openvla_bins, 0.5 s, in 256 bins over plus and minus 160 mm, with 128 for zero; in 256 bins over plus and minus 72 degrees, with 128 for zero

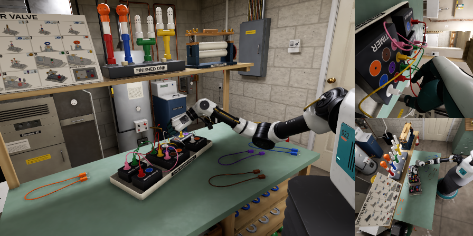R -33 88 1038, -55 55 63, -60 26 -76, 16, tips 15 25 125, 15 68 125, 6 44 74, -10 41 66, -21 39 60. Base. Camera 547, -6 -94 -32

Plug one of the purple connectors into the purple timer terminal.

199 162 90 135 97 88 44 128 128 128 128 128 128 128 128 128 128 128 128 128 128 128 128 128 128
